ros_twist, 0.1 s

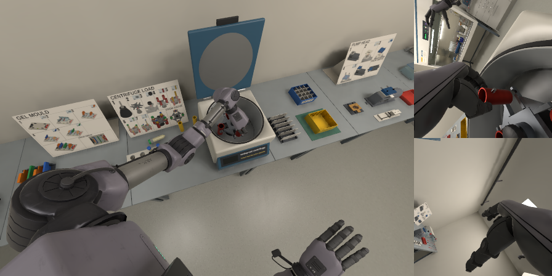R 414 -302 393, 87 -42 -24, 41 38 83, 96, tips 15 -12 123, 26 105 124, 5 106 125, -16 106 122, -40 102 103. L 627 178 224, 43 -18 -88, 39 92 0, 30, tips 15 -24 124, 22 -69 126, 5 -69 125, -12 -43 56, -28 -40 51. Base. Camera 205 42 930, 32 29 -90, 68 -73 0

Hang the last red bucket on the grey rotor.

right_twist: {linear: {x: 0.000, y: 0.000, z: 0.000}, angular: {x: 0.00, y: 0.00, z: 0.00}}
right_gripper: {position: 0.096}
right_thumb: {thumb_x: 0.000, thumb_y: 0.000, thumb_z: 0.000}
right_index: {index_x: 0.000, index_y: 0.000, index_z: 0.000}
right_middle: {middle_x: 0.000, middle_y: 0.000, middle_z: 0.000}
right_ring: {ring_x: 0.000, ring_y: 0.000, ring_z: 0.000}
right_little: {little_x: 0.000, little_y: 0.000, little_z: 0.000}
left_twist: {linear: {x: 0.003, y: -0.004, z: -0.029}, angular: {x: 0.00, y: 0.00, z: 0.00}}
left_gripper: {position: 0.016}
left_thumb: {thumb_x: 0.000, thumb_y: 0.000, thumb_z: 0.000}
left_index: {index_x: 0.000, index_y: 0.000, index_z: 0.000}
left_middle: {middle_x: 0.000, middle_y: 0.000, middle_z: 0.000}
left_ring: {ring_x: 0.000, ring_y: 0.000, ring_z: 0.000}
left_little: {little_x: 0.000, little_y: 0.000, little_z: 0.000}
cmd_vel: {linear: {x: 0.000, y: 0.000}, angular: {z: 0.00}}
